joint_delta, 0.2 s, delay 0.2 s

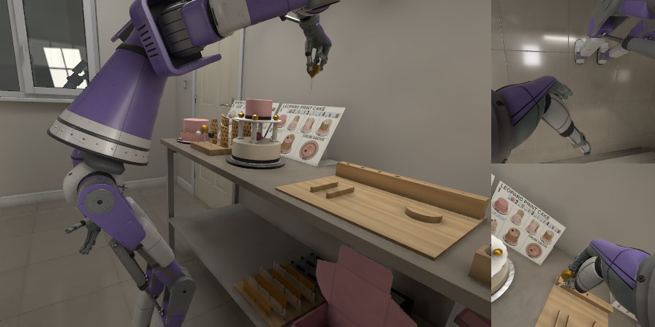R joints 137 50 -92 107 79 -82 58, 530 -171 1191, -1 0 -100, 100 0 -1, 4, tips 15 35 125, 24 53 126, 6 55 126, -10 43 56. L joints -20 18 -3 51 65 -43 -15, -191 225 534, -69 -60 -40, -40 -14 90, 96, tips 15 12 123, 21 -106 124, 4 -106 125, -13 -107 122. Torso joints 461. Base. Camera -201 -831 1079, 56 79 -24, 82 -57 6

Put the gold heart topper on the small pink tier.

R494347505476485470631496t502513496i498493497m500495498r500500500 L503499500493501501497500 T501
